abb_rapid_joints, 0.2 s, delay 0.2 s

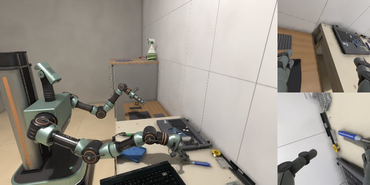R joints 64 19 52 5 -42 -164, 862 -471 95, 93 -26 -27, -19 29 -94, 94, tips 0 -23 144, 12 88 140, -12 88 140. L joints 54 6 89 35 -89 100, 728 163 100, 71 -48 -51, -27 -86 43, 126, tips 0 75 145, 12 -74 147, -12 -74 147. Torso joints 102. Camera 485 -1007 575, 16 94 -30, 98 -17 -1
T_ROB_R: MoveAbsJ [63.9,18.8,51.9,5.5,-42.3,-163.5], vmax, fine, tool0;
T_ROB_R: g_MoveTo 93.6;
T_ROB_R: Set_thumb [0.0,-22.9,144.1];
T_ROB_R: Set_index [11.5,87.6,140.1];
T_ROB_R: Set_middle [-11.5,88.0,139.9];
T_ROB_L: MoveAbsJ [53.9,6.2,89.0,35.2,-88.6,100.4], vmax, fine, tool0;
T_ROB_L: g_MoveTo 126.1;
T_ROB_L: Set_thumb [0.0,75.1,145.4];
T_ROB_L: Set_index [11.5,-74.1,146.5];
T_ROB_L: Set_middle [-11.5,-74.1,146.5];
Set_torso [101.8];

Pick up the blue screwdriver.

T_ROB_R: MoveAbsJ [66.4,19.7,52.0,6.8,-46.1,-165.1], vmax, fine, tool0;
T_ROB_R: g_MoveTo 90.9;
T_ROB_R: Set_thumb [0.0,-22.6,143.9];
T_ROB_R: Set_index [11.5,83.7,142.1];
T_ROB_R: Set_middle [-11.5,88.4,140.4];
T_ROB_L: MoveAbsJ [54.0,6.2,89.0,35.1,-88.6,100.3], vmax, fine, tool0;
